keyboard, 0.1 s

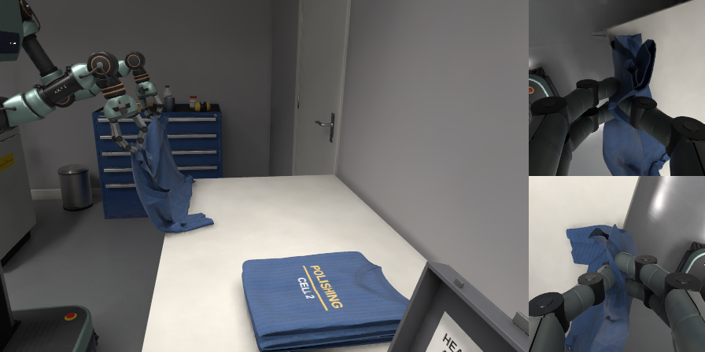R -369 262 1074, 27 96 4, -84 26 -48, 0, tips 0 -8 146, 12 6 148, -12 12 145. L -455 261 1606, 26 96 5, 95 -25 -20, 0, tips 0 9 145, 12 -5 147, -12 -5 147. Base. Camera 559, 1 31 95, 100 -2 0

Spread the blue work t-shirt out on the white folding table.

R> d3 r16 s1 l2 L> d2 r16 w1 l2
